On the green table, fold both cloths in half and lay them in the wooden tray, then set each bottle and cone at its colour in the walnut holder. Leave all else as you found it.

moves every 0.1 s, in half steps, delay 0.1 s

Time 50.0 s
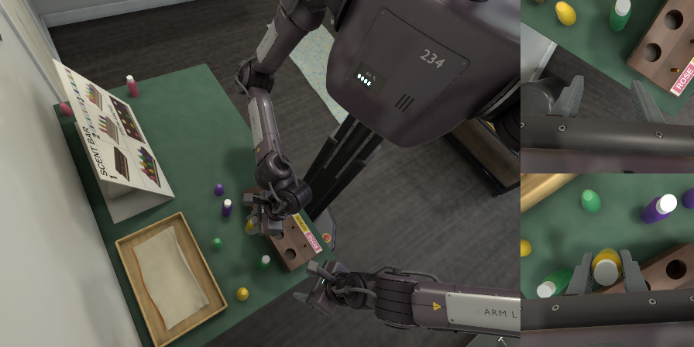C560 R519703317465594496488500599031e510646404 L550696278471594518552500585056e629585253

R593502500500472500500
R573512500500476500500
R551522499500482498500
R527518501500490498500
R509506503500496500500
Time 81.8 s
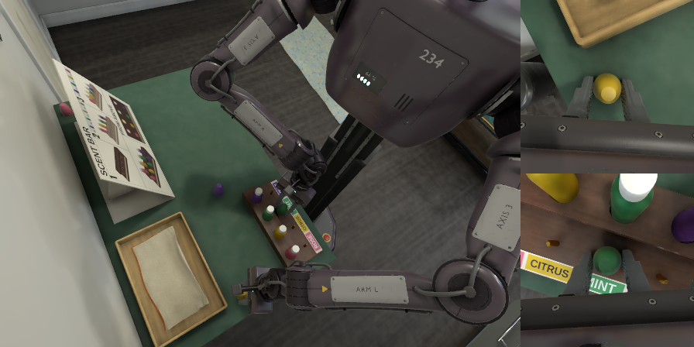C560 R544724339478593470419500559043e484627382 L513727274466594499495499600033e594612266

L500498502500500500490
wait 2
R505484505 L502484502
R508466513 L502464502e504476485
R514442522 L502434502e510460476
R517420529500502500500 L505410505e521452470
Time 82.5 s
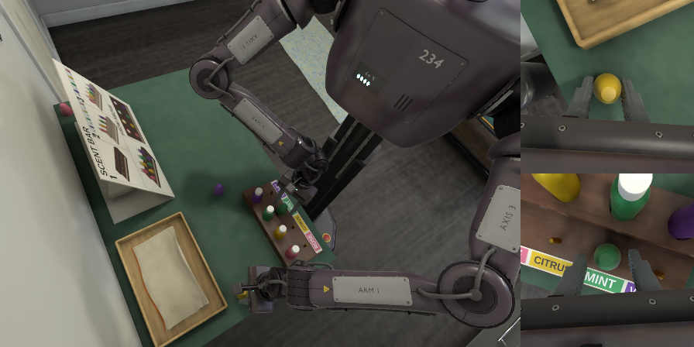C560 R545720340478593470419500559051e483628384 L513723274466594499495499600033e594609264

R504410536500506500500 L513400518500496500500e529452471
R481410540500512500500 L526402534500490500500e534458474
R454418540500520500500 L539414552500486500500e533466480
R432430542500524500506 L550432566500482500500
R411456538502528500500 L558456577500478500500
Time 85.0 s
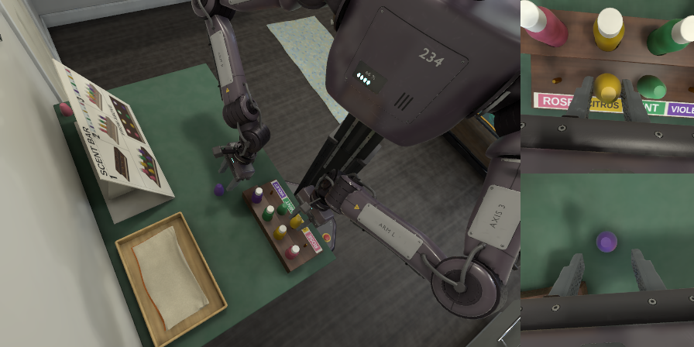C560 R496712357469594486457500590057e480615434 L552715325471594482449500586033e598616267

R495520497 L506508497497500505500
R491536493 L504510497
R486550492498500500500 L504512497499500504500e500500500
R484550493 L504518497e506506501
R489542494 L504524499e499506506
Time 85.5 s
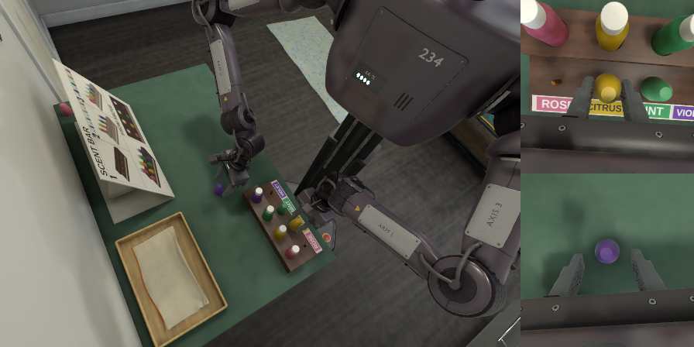C560 R493722355469594485457500590057e481618432 L553718324468593480449500586033e597616268

R493526495 L504526499e489504508
R498510498500500500469 L502524500500500500517e487504508
R502502502 L500516500
R502502502 L502508500
hold
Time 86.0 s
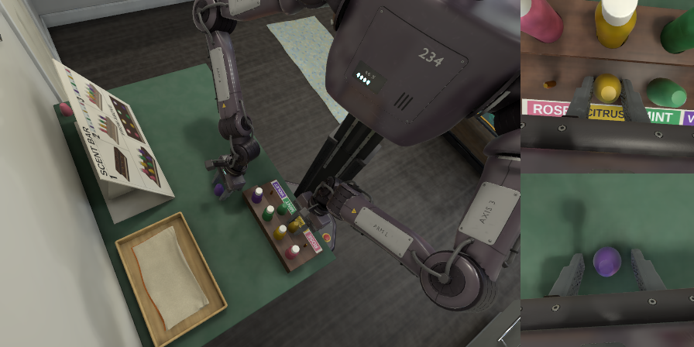C560 R491727354469594485457500590054e482621429 L552723324468593481449500586033e595617269

hold
L502500502
hold
hold
R502498500500500500492
hold
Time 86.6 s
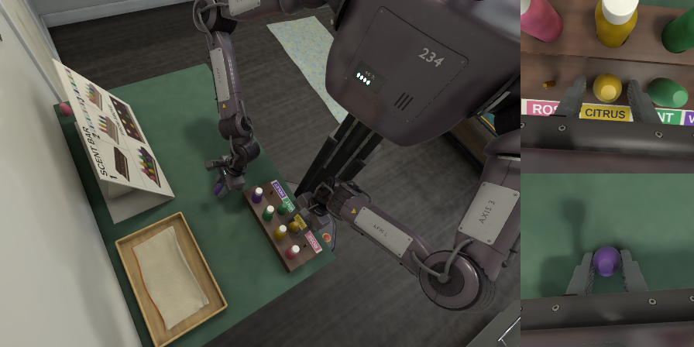C560 R491727354469594485457500590031e482621429 L553724324468593480449500586050e595618270

hold
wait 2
R504482501 L507486503
R504464501 L514466508
R502442502 L522440512
R506426501500498502500e489474516 L530420511500500500506e549492479
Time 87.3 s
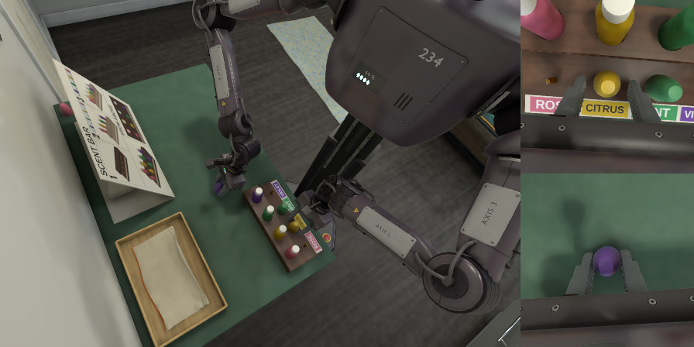C560 R491723354469594485457500590031e481619431 L554720325468593481449500586050e597617268

R519438505500494502500 L530410497e573494477
R536464508500488500500 L525412479502500498500e595500484
R561484514500480500500 L516434465503500495500e588498491
R582494518500474502500 L509458460
R597500520500472500500 L503480473
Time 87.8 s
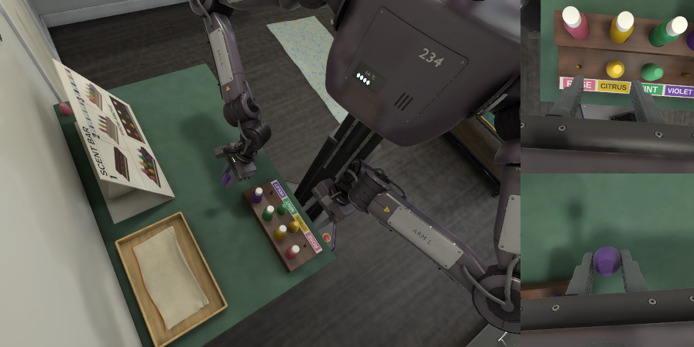C560 R499710356471594482449500586031e479614434 L560698322469594482449499586056e617616264

R601500521500472500500 L500494490
R599500511500474500500e489526437 L502500498500500498500
R595502496500474500500
R582508482500474500500
R569514474500476500500
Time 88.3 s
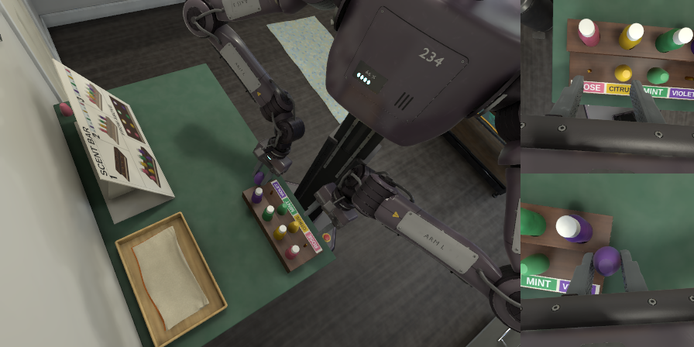C560 R525711358476594475428500570031e476619421 L560696319471594482449500586056e621615263

R547516478500482500500
R526514487500490500500
R511508496
hold
hold
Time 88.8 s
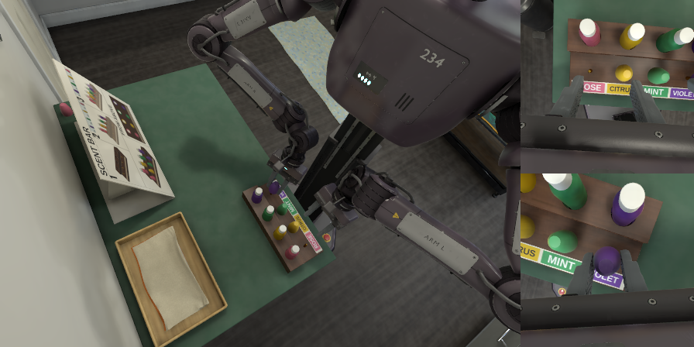C560 R536714353479594472419499559031e480625412 L560696318471594482449500586056e621615263

hold
R502506502498500500500
R500516502496500503500
R498524502
R498530502498500500500
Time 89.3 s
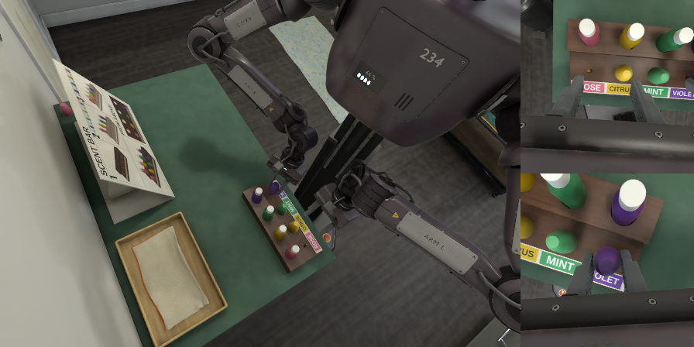C560 R536716353479593471419500559031e480626410 L560696318471594482449500586056e621615263

R503528504
R503524504500498500519
R500516502
R500508502
hold
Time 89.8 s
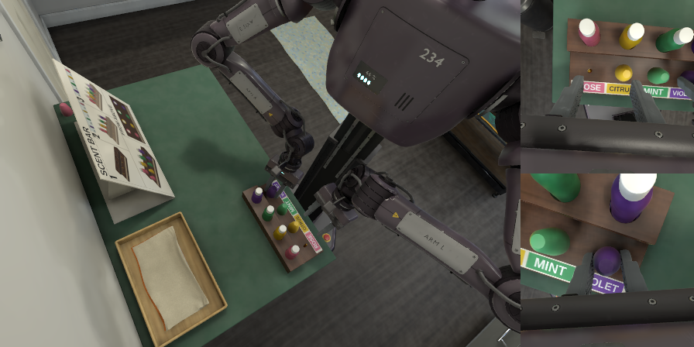C560 R535723354479593470419500558031e482628410 L560696319471594482449500586056e621615263

hold
hold
hold
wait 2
R505484505 L506500487
R508466511 L515500469
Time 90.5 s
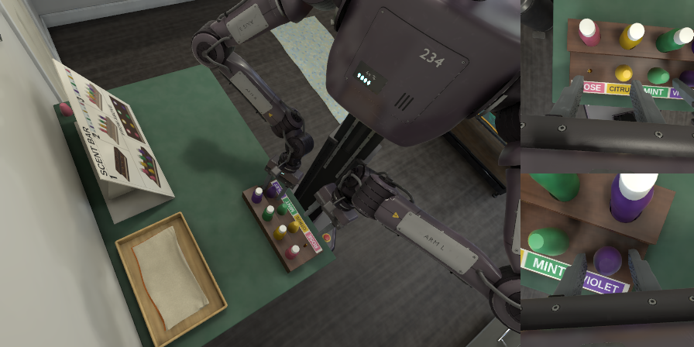C560 R535724354479593470419500558050e482628410 L560696318471594482449500586056e621615263

R513442518e477478474 L526498441
R517426526498502500500e470472446 L535498419
R503434528498504502500 L539498406
R479454532500506502500 L540498404e603438507
R451476535500508502500 L540498404
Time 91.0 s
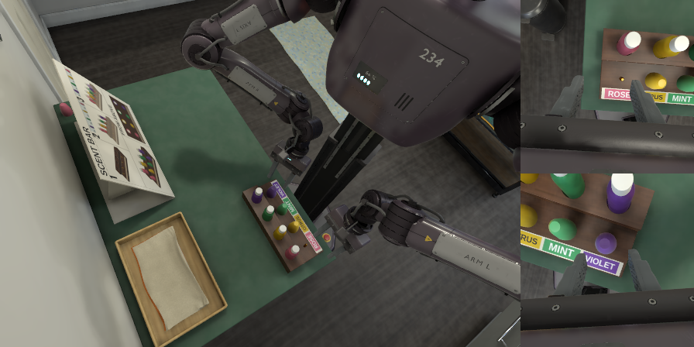C560 R537709359478593470420501559050e476622401 L567696300471594482449500586056e635597257

R428492539498510502500e479460589 L537500410
R413498546496512503500e491452636 L528498430
R405500551496512503500e501434646 L520498454
R404500555498510502500e510422628 L510500478
R409500560498510502500e514420603
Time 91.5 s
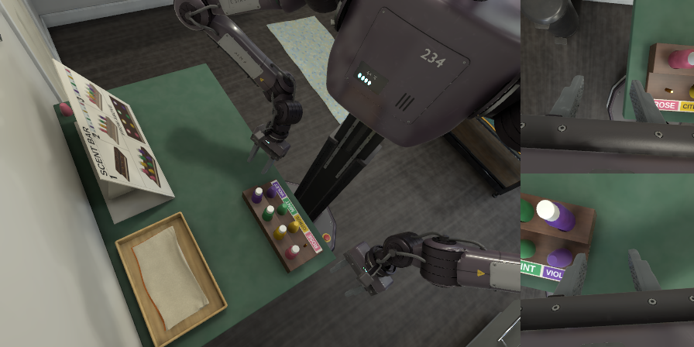C560 R517705369474592471426500567050e472608425 L576696279470594483449500586056e655586262

R414498566498512502500 L500498498
R419498571498512502500 L502498500
R422498575497512505500 L502500502
R424500576497512505500
R424500578498512502500
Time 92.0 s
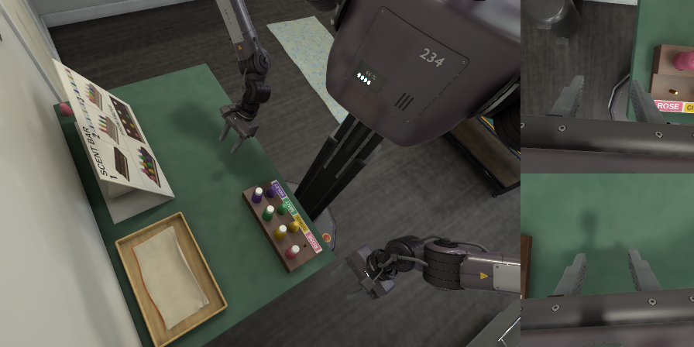C560 R493705388469591473433499575050e476587447 L576696278471594483449500586056e655586262

R424500578498512502500
R424498576498510502500
R424498576498510502500
R424500576498512502500
R426500576498512502506e517480515
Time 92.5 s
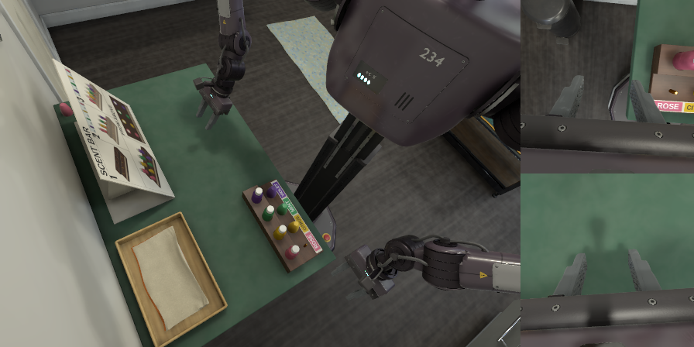C560 R472705409464590474442500581050e481573455 L576696278471594482449500586056e655586262

R426498576498512502500
R424498576498512502500
R426498576498512502500
R431498569498510502500
R443498559498510502500
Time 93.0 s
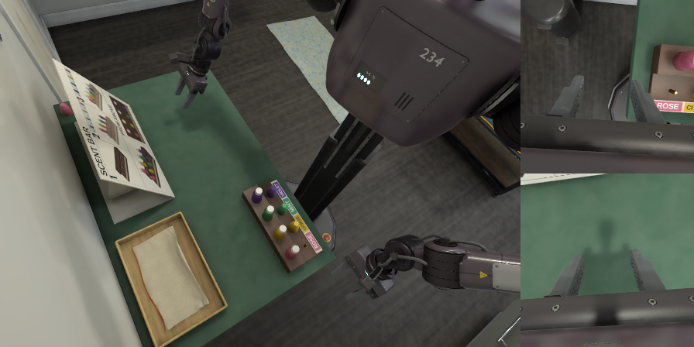C560 R450705430459588477452500587056e484569457 L576696278471594482449500586056e655586262

R457498544498508502500
R476498526500506502500
R492498514
R499498506
hold
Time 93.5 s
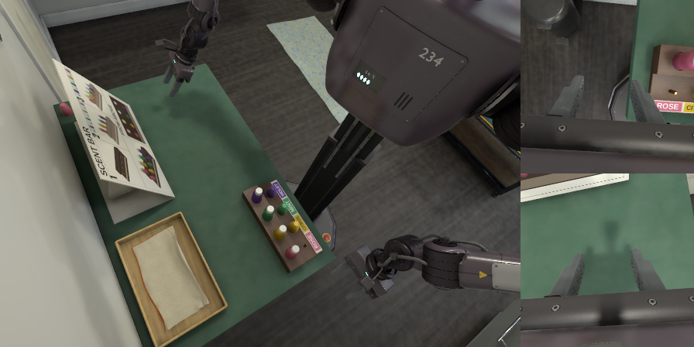C560 R440706441457588479457501590056e484570457 L576696278471594482449500586056e655586262

R502498500
hold
hold
B499495503
B497487508
B494477513
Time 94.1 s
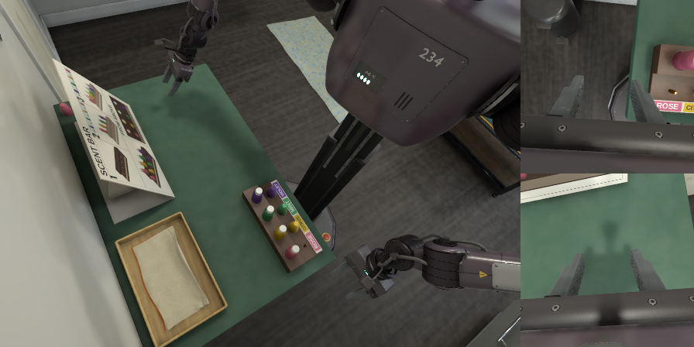C560 R438705441457588479457500590056e483570457 L576696278471594482448500586056e655586263

B492469518
R497504509498500500500 B491461522
B490455526
B489449529
B488446532
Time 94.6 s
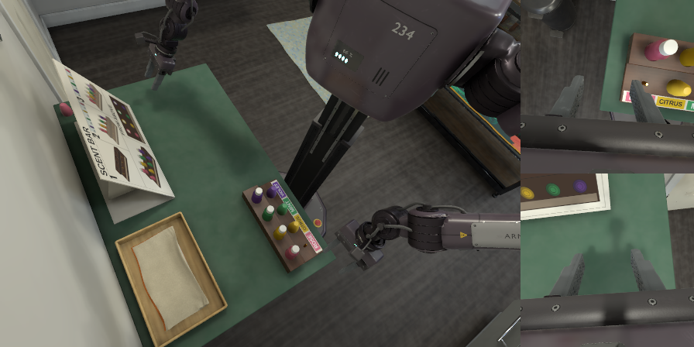C560 R421705446458588475449500586056e466570464 L572696295472594480441500581056e652586283

B488444533
B488444533
B488445532
B488447531
B489451529
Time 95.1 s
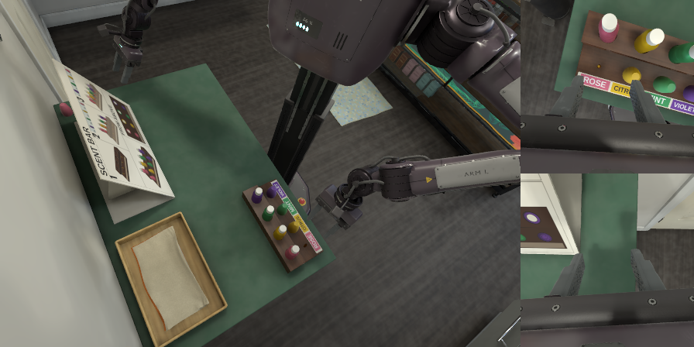C560 R394706449462588470439501579056e437570473 L562696319475594476432500573056e644586317

B491457526
B492464521
B493472516
B495480512
B497489507
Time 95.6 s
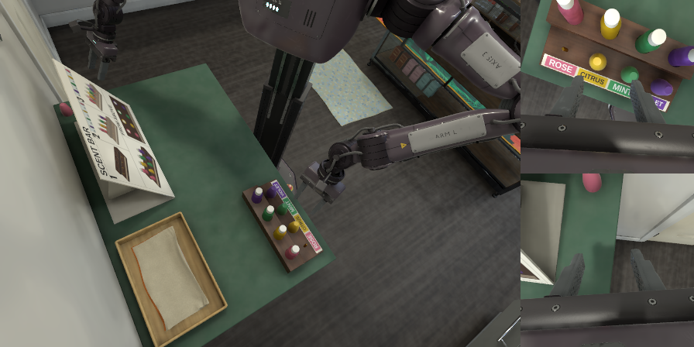C560 R376706449465588467432501574056e415570477 L554696334477594474426500567056e636586341

hold
hold
hold
hold
hold
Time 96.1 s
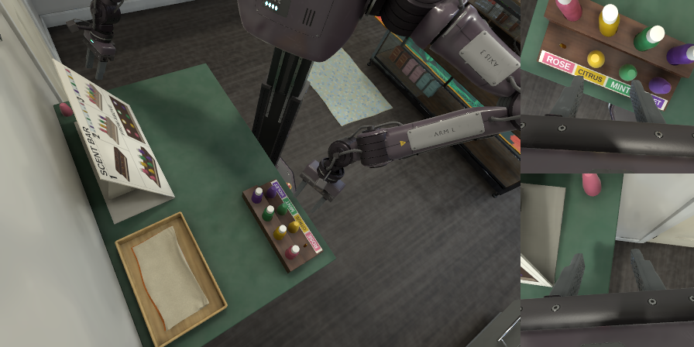C560 R375705449465588467432500573056e412570477 L555696334477594474425500566056e635586344

R490500492
R479500473
R462500448 L504500499
R447506428
R442522421
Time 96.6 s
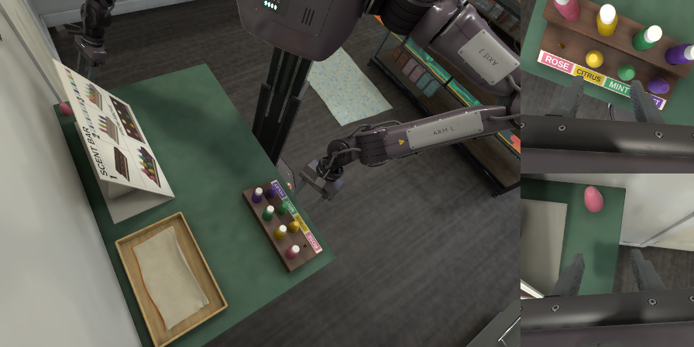C560 R368706441465587467432501573056e411572476 L554696335477594474425500566056e635586344

R443536427502498500500
R459530452
R482516479
hold
hold
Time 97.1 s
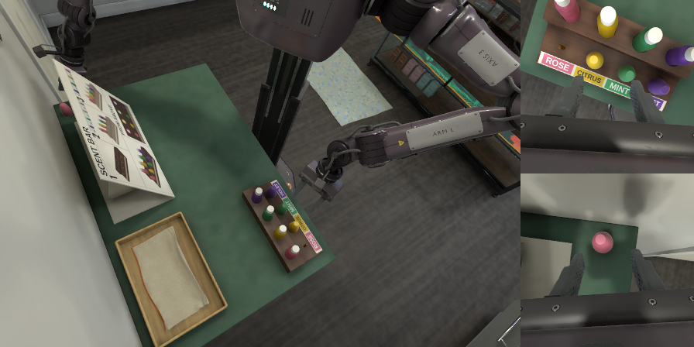C560 R357713427466588467431500573056e407582467 L554696335477594474425500566056e635586344

hold
hold
R501508492
R501520482
R494534479498502500500
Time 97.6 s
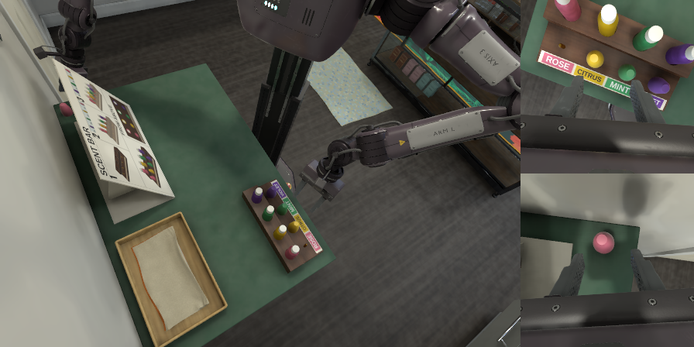C560 R357714426465588467431500573056e407583466 L554696335477594474425500566056e635586344

R484544480
R483546483
R487538486500500502470
R492522491
R497508496
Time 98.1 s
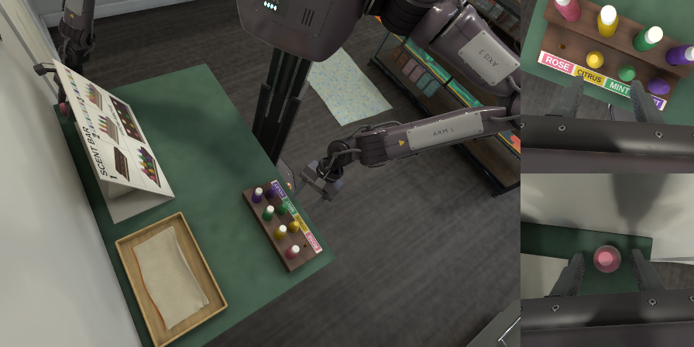C560 R353726421465587467432500573056e407595457 L554696335477594474425500566056e635586344

R500500500500500500500
hold
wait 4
R502498500500500500490
R504496501
R505484505
